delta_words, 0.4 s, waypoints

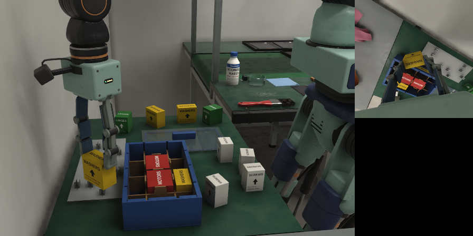R -154 315 580, -1 100 0, -77 -1 64, 61. Camera 1217, 0 39 92, 100 0 0

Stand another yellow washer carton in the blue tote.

R right 33 up 16 away 51 cw 29 tipright 1 close 9
